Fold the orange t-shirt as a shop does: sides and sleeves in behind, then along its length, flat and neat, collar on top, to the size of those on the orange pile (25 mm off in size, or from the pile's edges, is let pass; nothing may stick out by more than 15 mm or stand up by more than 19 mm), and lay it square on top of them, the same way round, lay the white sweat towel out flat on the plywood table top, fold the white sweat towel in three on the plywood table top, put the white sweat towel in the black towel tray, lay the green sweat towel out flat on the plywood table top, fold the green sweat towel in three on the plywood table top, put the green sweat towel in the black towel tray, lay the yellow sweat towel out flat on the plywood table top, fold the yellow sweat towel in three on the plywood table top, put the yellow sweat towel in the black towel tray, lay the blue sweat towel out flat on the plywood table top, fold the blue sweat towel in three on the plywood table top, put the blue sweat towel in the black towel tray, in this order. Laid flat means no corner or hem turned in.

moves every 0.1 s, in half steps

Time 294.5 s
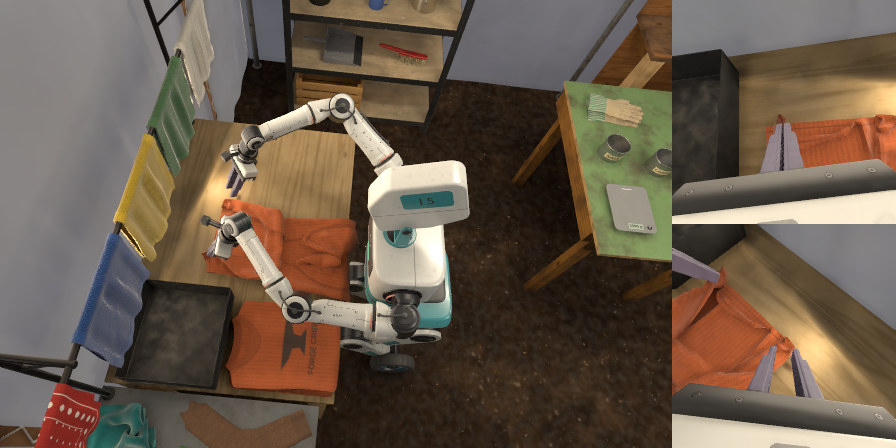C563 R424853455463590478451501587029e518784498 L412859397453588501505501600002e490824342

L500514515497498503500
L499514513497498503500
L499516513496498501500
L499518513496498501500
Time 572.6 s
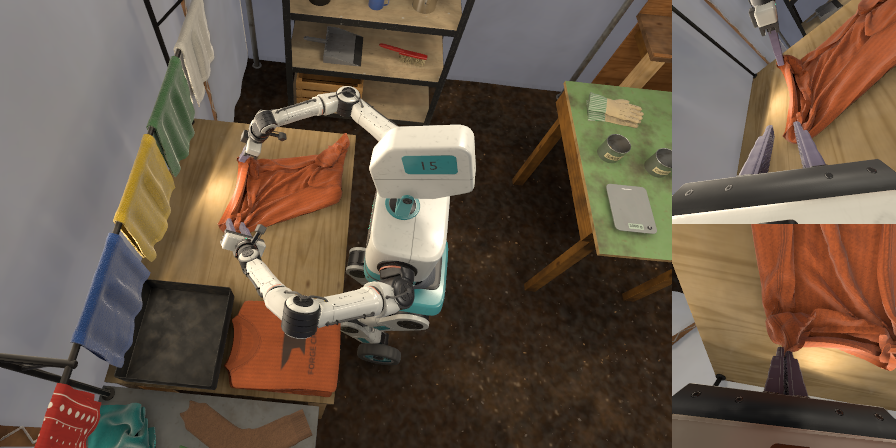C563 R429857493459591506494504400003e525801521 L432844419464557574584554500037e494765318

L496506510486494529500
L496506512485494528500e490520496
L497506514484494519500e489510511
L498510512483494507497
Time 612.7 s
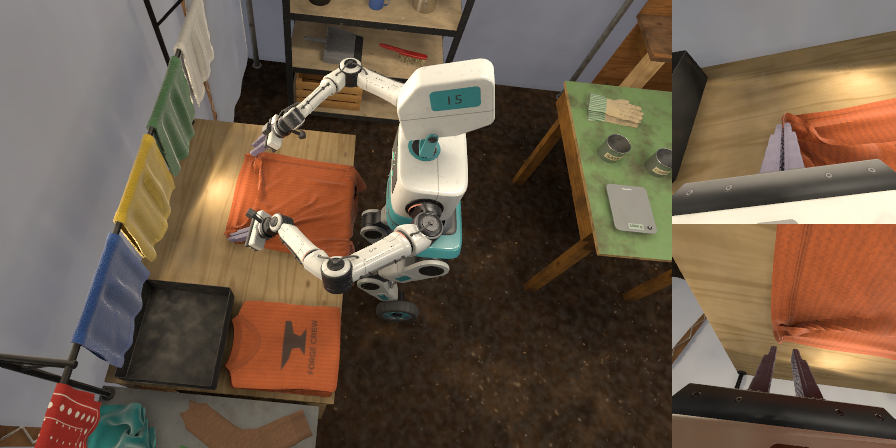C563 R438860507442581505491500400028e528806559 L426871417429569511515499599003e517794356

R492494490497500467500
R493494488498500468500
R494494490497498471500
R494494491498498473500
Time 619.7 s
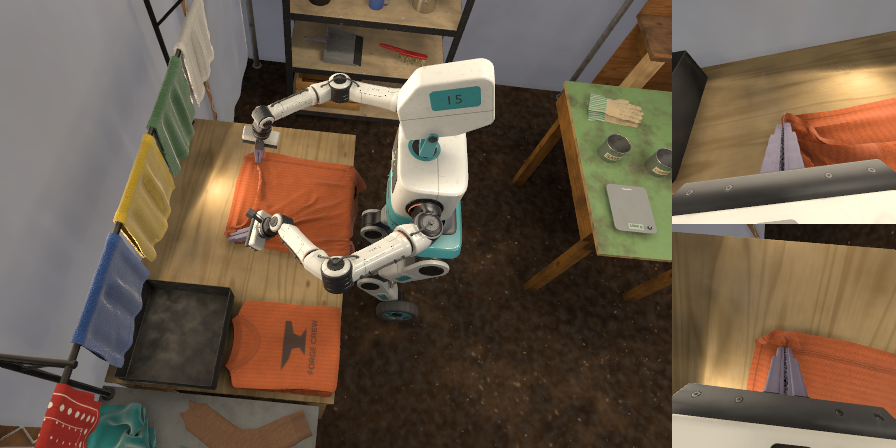C563 R442874505485599501599516493002e518806540 L426871417429569511515499599003e517793356

R497476503500506504500
R496466506500506506500
R495464509501506508500
R494468511501508508500
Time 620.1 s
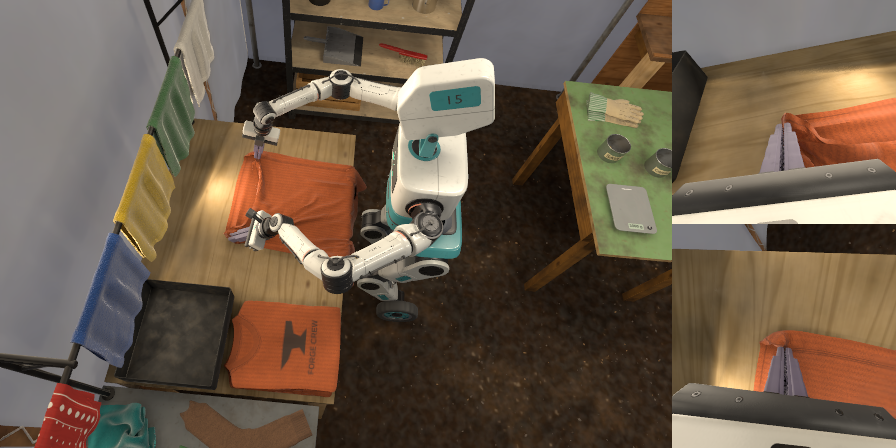C563 R441868506480598503597520489002e519803543 L426871417429569511515499599003e517793356

R493474514501510508500e507480519
R490484517497512510500
R491494521496512510500
R490500528496514510500
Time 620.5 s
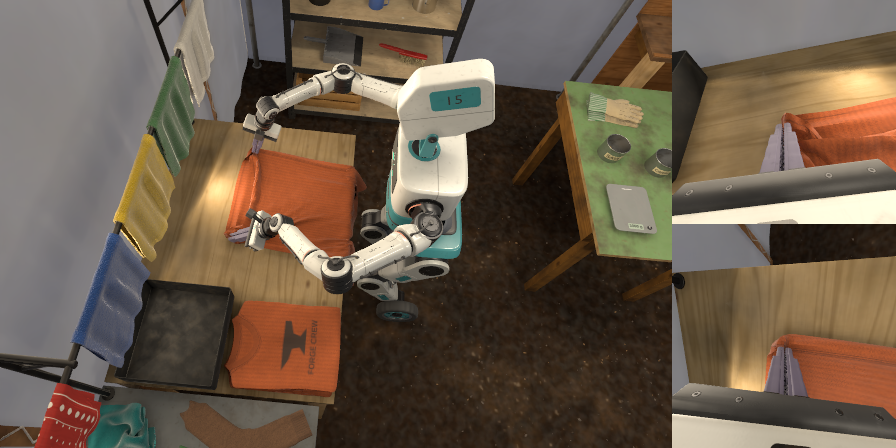C563 R439864510474596503594526480002e521801547 L426871417429569511515499599003e517794356

R490500530496514512500
R489500532494514513500
R490500539494514511500
R490500539495512509500
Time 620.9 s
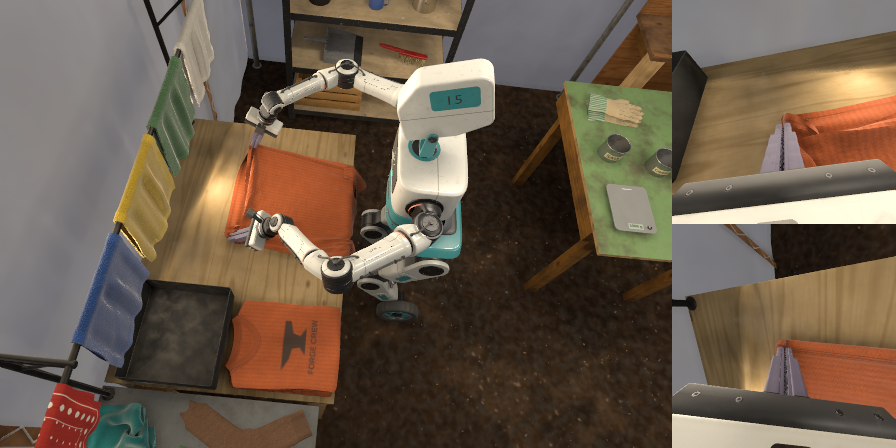C563 R437864517466594503589533469002e525802554 L426871417429569512515499599003e517794356

R491500536497512508500
R492500533497510508500
R493500531497508508500
R495500519
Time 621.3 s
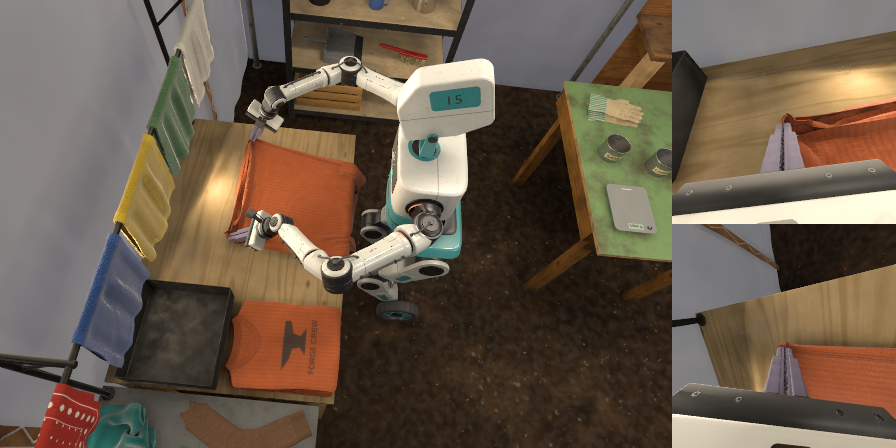C563 R436864524461592502585537462002e528803559 L426871417429569512515499599003e517794356

R499500507501502502500
hold
hold
hold
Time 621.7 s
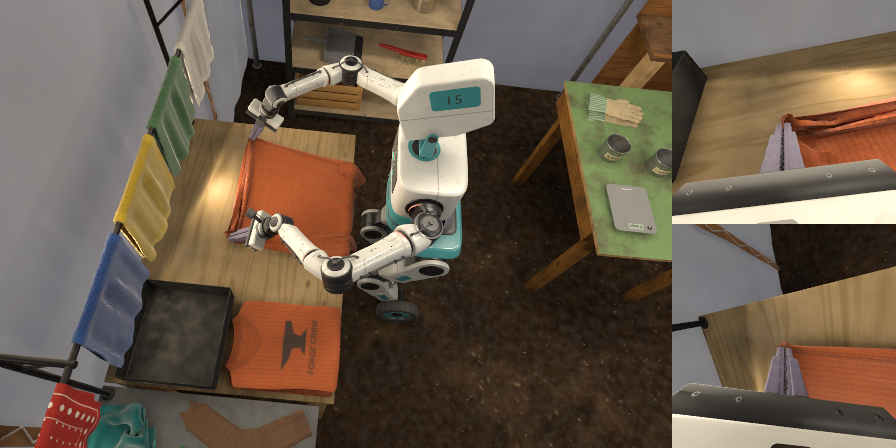C563 R436864525460592503584538461002e528803560 L426871417429569512515499599003e517794356

hold
hold
hold
hold
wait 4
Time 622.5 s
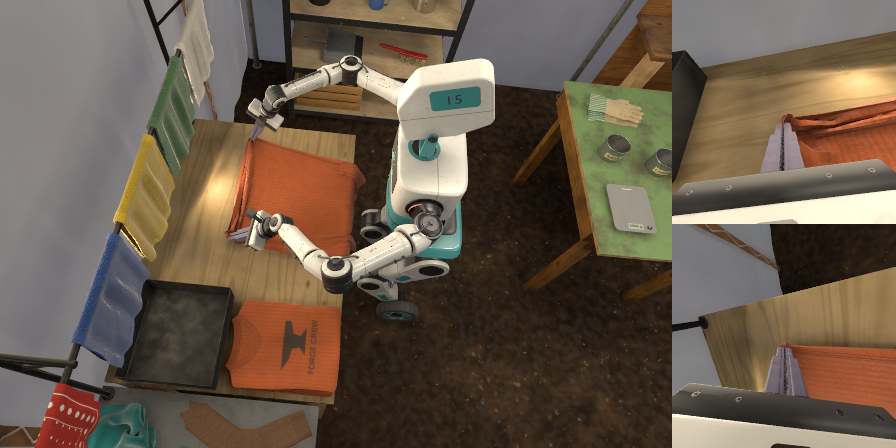C563 R436864525460592503584538461002e528803560 L426871417429569512515499599003e517794356

B505500500
B517500500
B531500500
R496506501 B538500500
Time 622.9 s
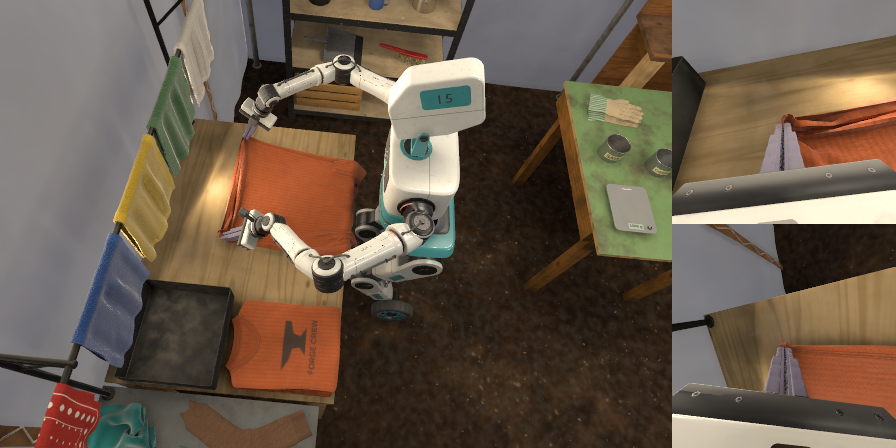C563 R427864526460592503584538461002e521803561 L417871418429569512515499599003e511794356

B535500500
B522500500
hold
hold
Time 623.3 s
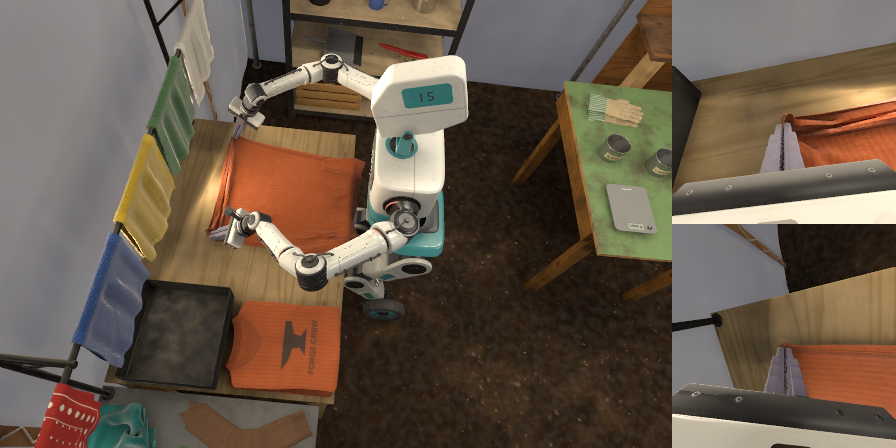C563 R419864526460592503584538461002e511803561 L409871418429569512515499599003e500793357

hold
hold
hold
hold
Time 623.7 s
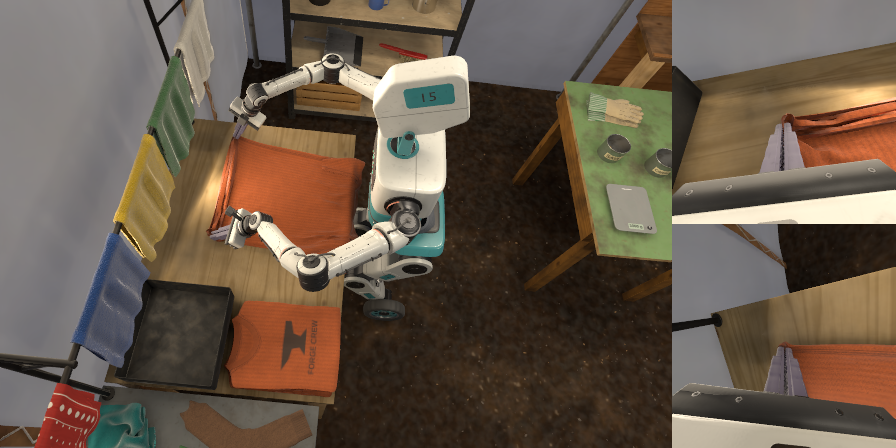C563 R419864526460592503584538461002e512804561 L409871418429569512515499599003e501794357

R500500500 L500500500
hold
R491502495501502502500 L491496495
R478504489500506506500 L480492489499498496500
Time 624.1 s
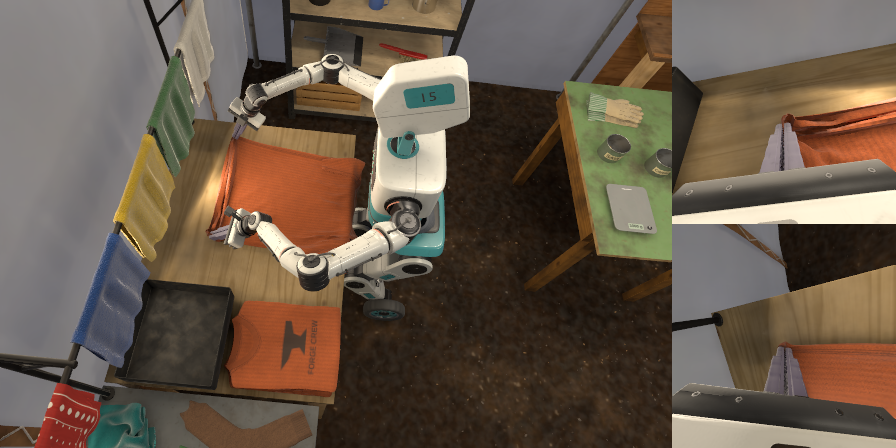C563 R418864526459591503583539461002e511804561 L408870418429570512515499599003e501794357

R468506485499512509500 L472488483498498494500
R463506483500514511500 L467486481498498494500
R458506482501514513500 L462488481500498494500
R455506486499516513500 L458490482500498494500
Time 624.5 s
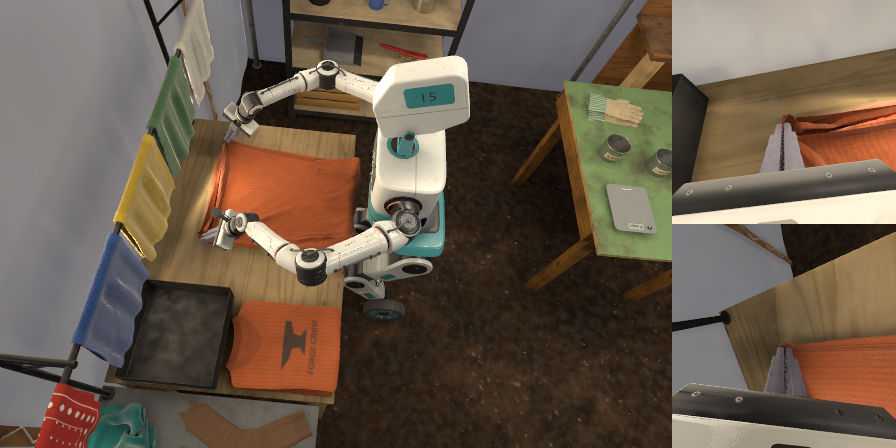C563 R409866522453588507576545452002e507805554 L401868414433573510513498599003e499791360

R454506488493516516500 L456492488
R454504493488518518500 L457496489e486506525
R455504495486518519500 L458500491499500503500e487504527
R455504496484518519500 L458502491e487510527
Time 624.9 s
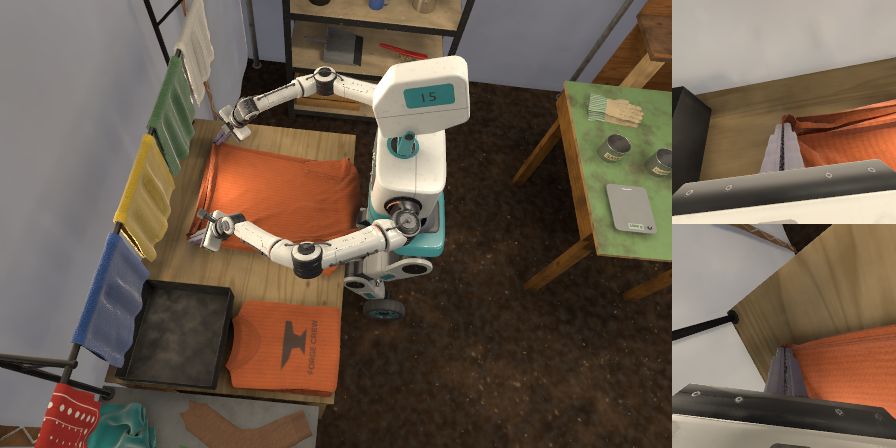C563 R400867520443582506563548439002e505808549 L391867412433574510514499599003e496792366

R460504497485518517500 L461502494500500504500
R464504497487516516500 L464502497
R470502499489514515500 L469504498499498503500
R475502502490512513500 L473502498499498503500
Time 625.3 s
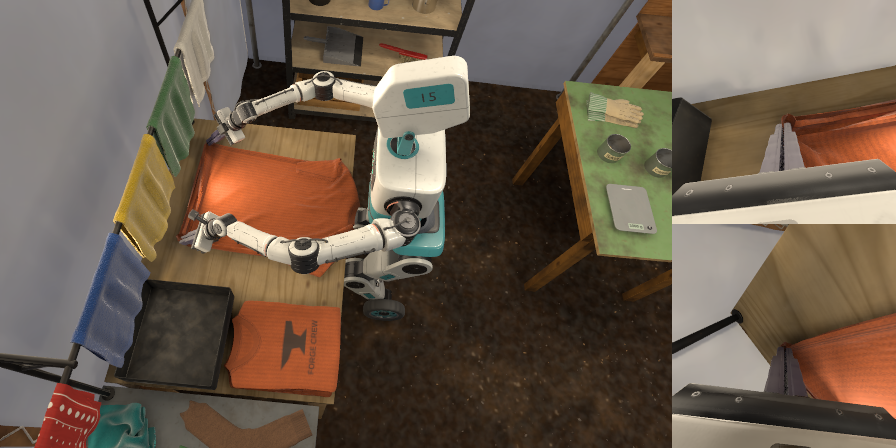C563 R392868519435576505550548428002e505811547 L384868411432572510513499599003e494796371

R484502502492508507500 L483502500
hold
R498498501
hold
hold
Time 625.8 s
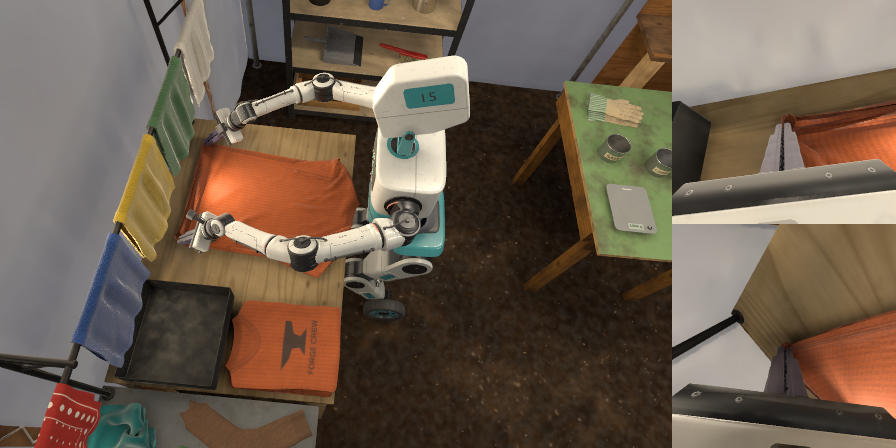C563 R391868519433574505547547425002e504812546 L382868411431572510513499599003e493797373

hold
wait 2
R501492493496504501500 L499506496
R501484487494508502500 L497514493
R501480482492510501500 L497518493
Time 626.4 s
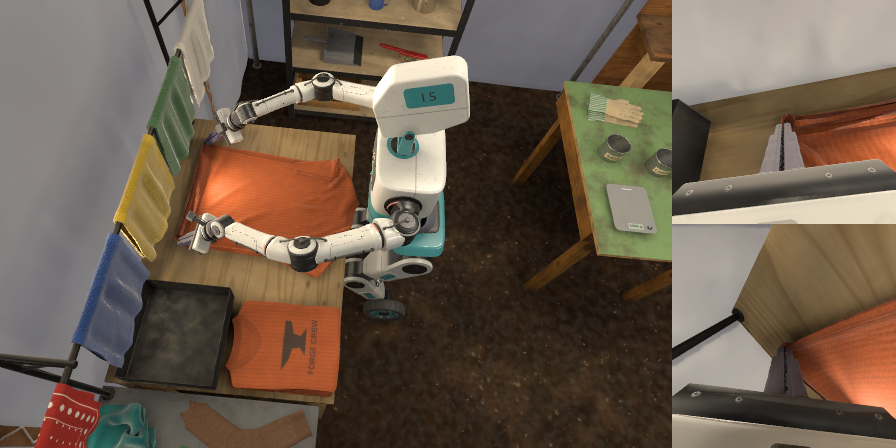C563 R391865517433574505544545422002e504812546 L382870411431572510513499599003e493798373

R504480479489512500500 L497518493500500500500
R505480476489514500500 L498516494
R504478473489514500500 L498514494
R504478466485512500500e494486490
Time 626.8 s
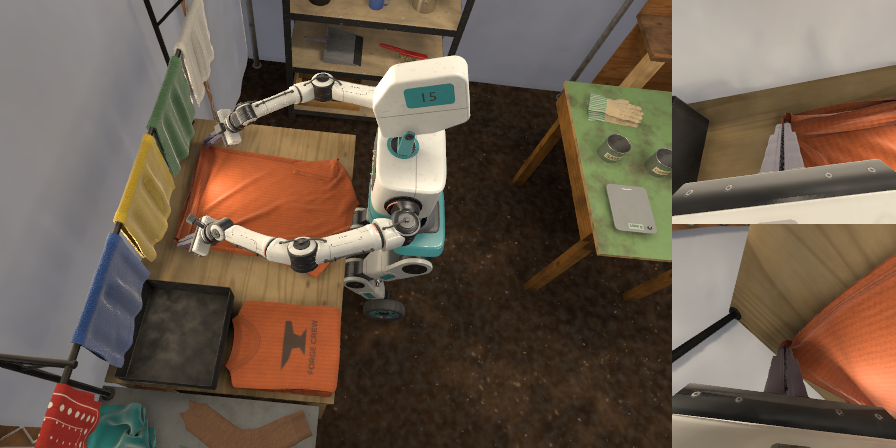C563 R392861512433574505536538415002e503810544 L382872410431572511514499599003e493800373

R505476464478514500500
R506474461477514501500
R507474458477514501500
R506476457477514501500
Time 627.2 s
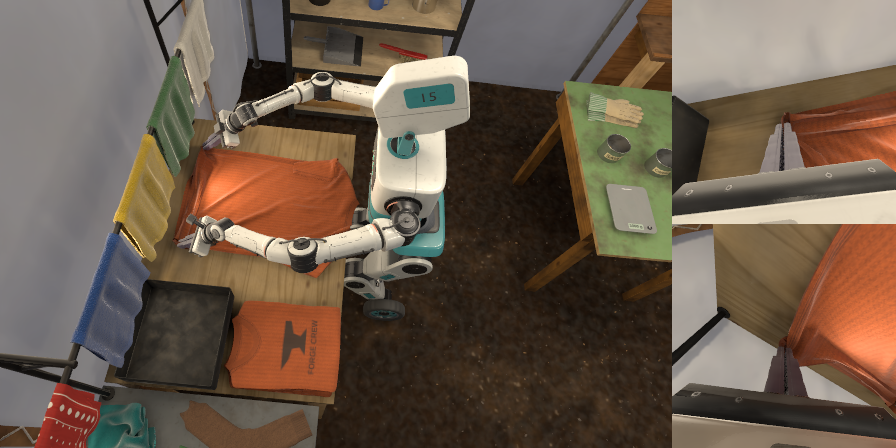C563 R393855504433574500526523406002e503808543 L382872410431572511514499599003e493800373

R505480455474514500500 L501508497500500500500
R505490455476514499500
R505498459480512499500
R506506461484508498500 L500506500
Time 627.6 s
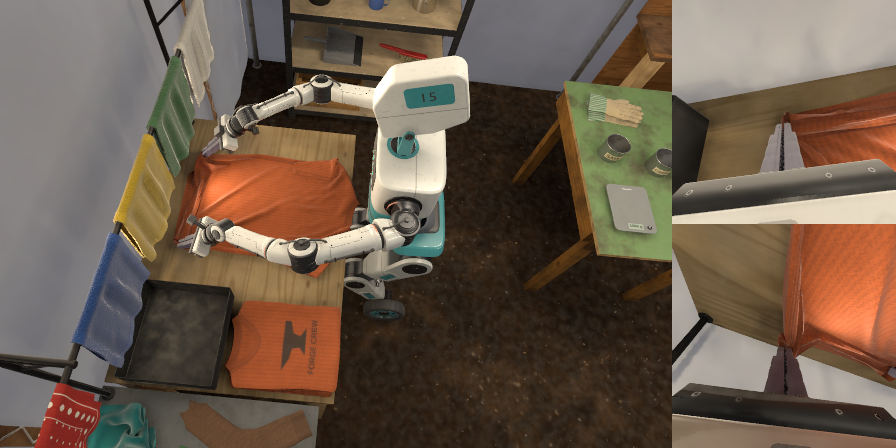C563 R395853494433574494517507402002e502809541 L382872410431571511514498599003e493800372

R506512461486506497500
R507516463488506498500
R505520465488506498500
R505526465488506498500
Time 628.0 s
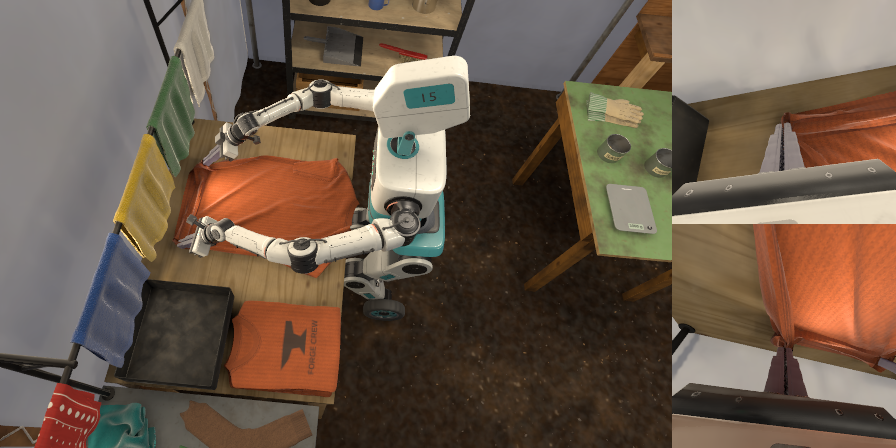C563 R396857486434575490513498401002e502812537 L382872410431571511514498599003e493800373

R506530467488506498500e497510488
R505532470488506498500
R506534472490504497500
R505536474490504497500
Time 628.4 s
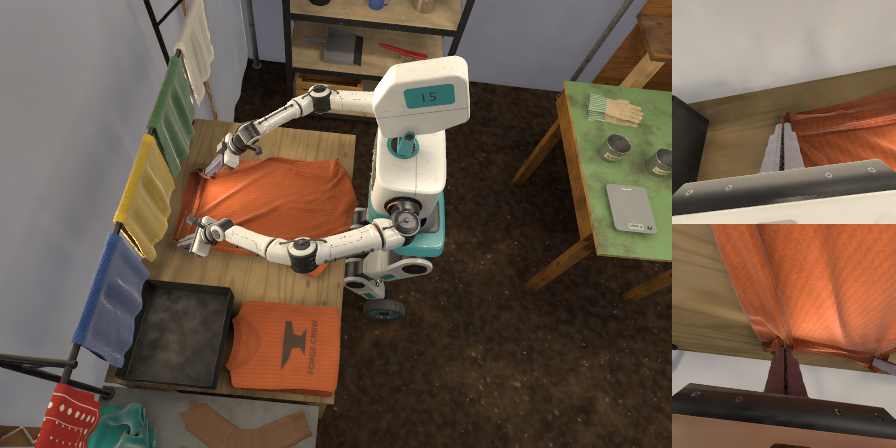C563 R398864480435575487509490401002e501815535 L382872410431571511514498599003e493800373

R504534477490504497500
R505532481492504497500
R504528483493502499500
R501518491496502500500
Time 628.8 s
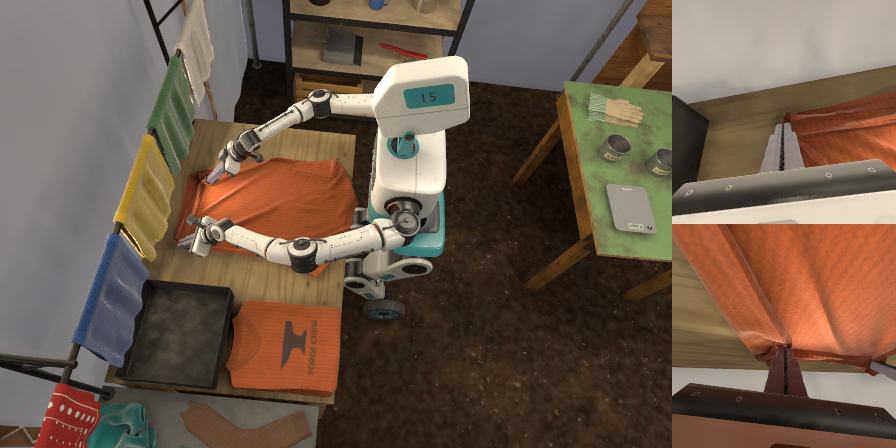C563 R399870476436575484506484401002e502819532 L382872410431571511514498599003e493800373

hold
R499502498
hold
R500502500
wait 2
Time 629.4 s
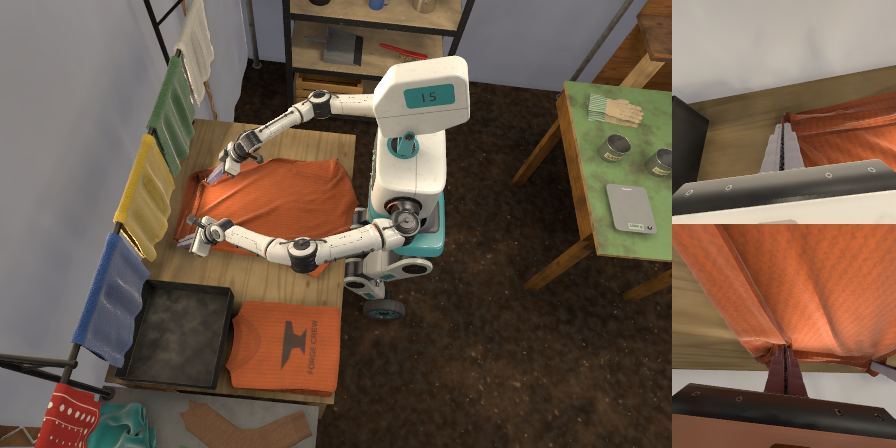C563 R399870476435575484506484401002e502819532 L382872410431571511514498599003e493800373

hold
R497494508504498500500
R494484517509498501500
R495476524512496502500
R493476526512496502500
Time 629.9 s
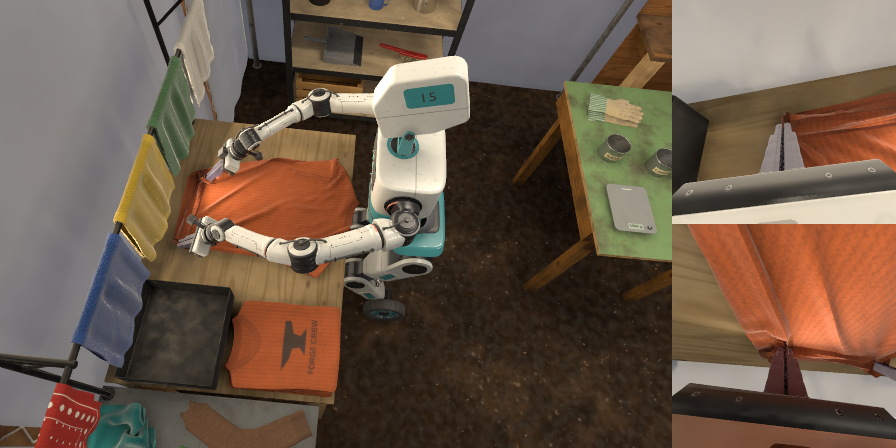C563 R398867479435575487508490401002e502817533 L382872410431571511514498599003e493800373

R492476527512496502500
R490476530513494501500
R490478534516494502500
R489482537517494504500
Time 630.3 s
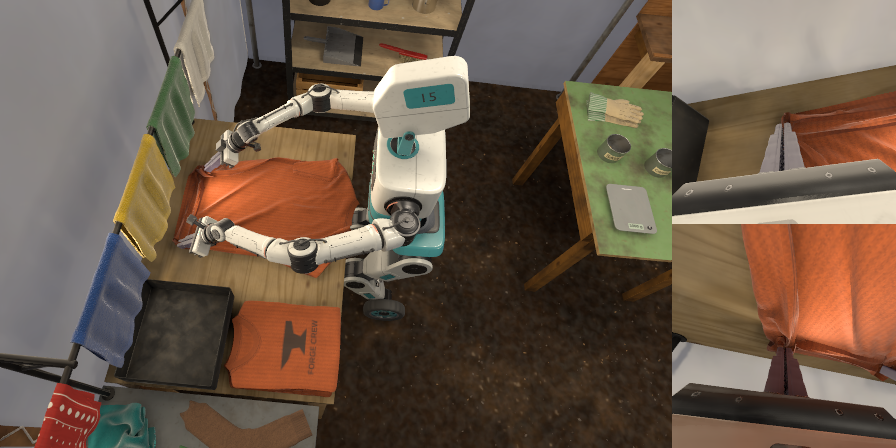C563 R396862486434575492512500401002e501814535 L382872410431571511514498599003e493800373

R490486539519494503500
R490492541519492503500
R489498541520488503500
R488502544522486502500e500486511
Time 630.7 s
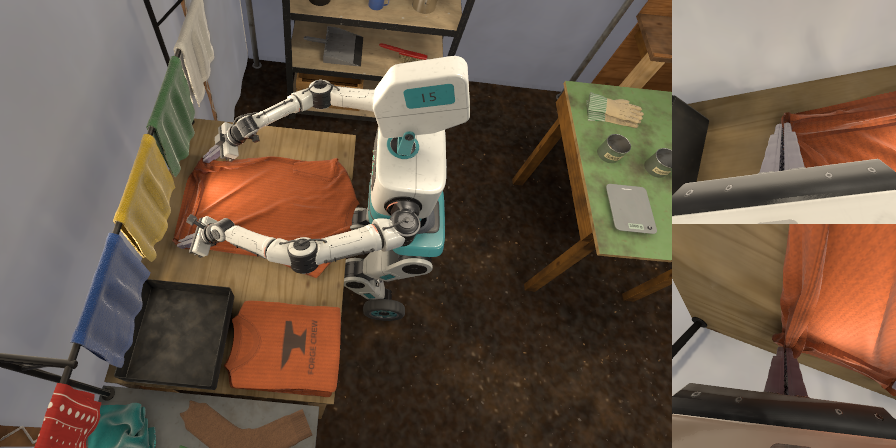C563 R394860494433574498519514403002e502812537 L382872410431571511514498599003e493800373

R486506546523484499500
R486512546523482499500
R488516544523482499500
R489518543522482502500
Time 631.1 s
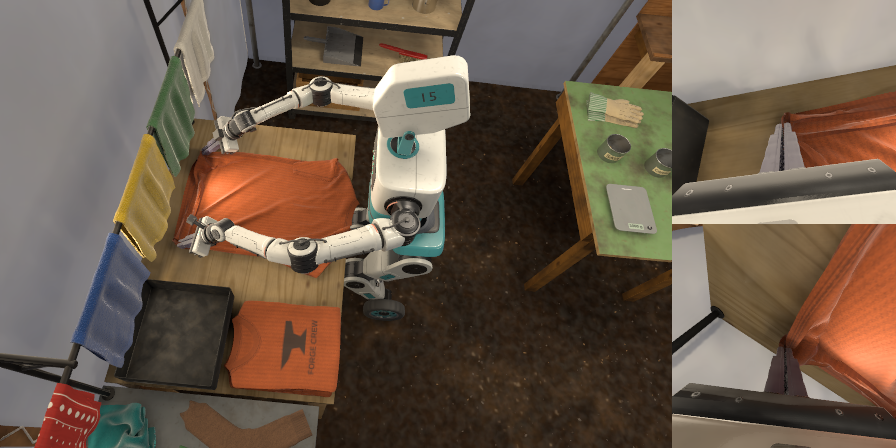C563 R391862504433574503531531410002e502810539 L382872410431571511514498599003e493800373

R489516541522482502500
R490518539522484500500
R491520532519484499500
R492520529515486500500
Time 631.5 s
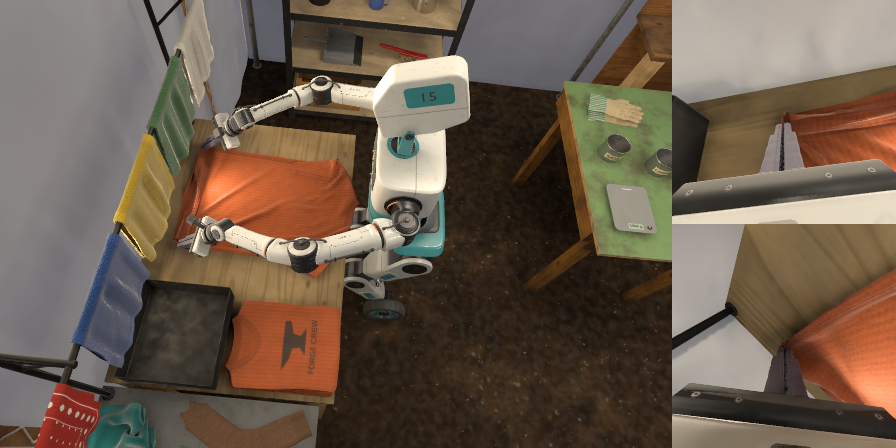C563 R389866513432573505542544421002e503811541 L382872410431571511514498599003e493800373

R493520526513486501500
R495522524513488501500
R495522519512490502500
R496520517509490501500
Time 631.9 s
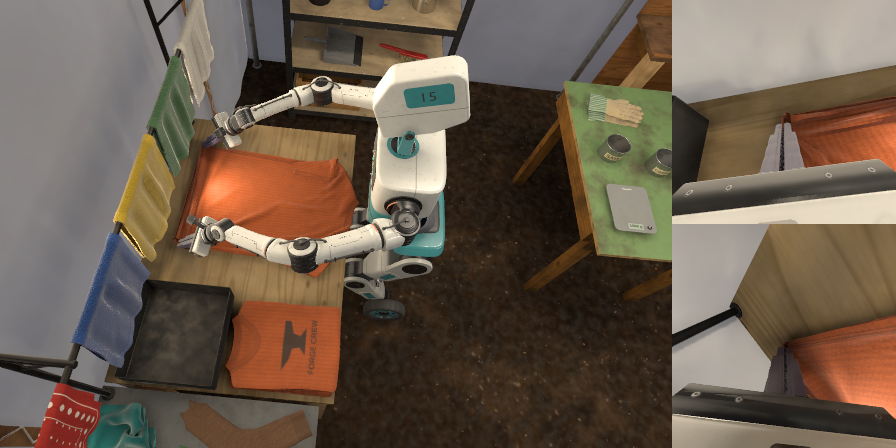C563 R388870517431572506548552429002e503813542 L382872410431571511514498599003e493800373

hold
R500504504
hold
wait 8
R499502498 L502508499
